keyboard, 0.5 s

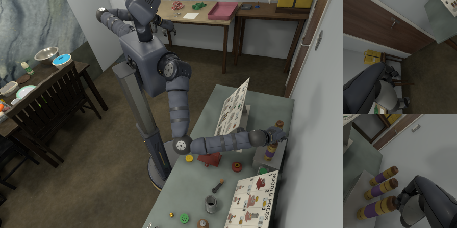R 375 890 541, 37 93 -4, 67 -23 71, 0, tips 21 44 80, 17 46 124, 6 44 74, -10 40 66, -22 38 60. L -121 723 1446, 0 91 42, -100 1 -2, 32, tips 15 -15 124, 15 -79 126, 6 -43 74, -10 -41 66, -22 -39 59. Base. Camera 1963, -12 74 66, 99 15 0

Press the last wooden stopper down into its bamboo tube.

R> a5 r31 w2 L> x1
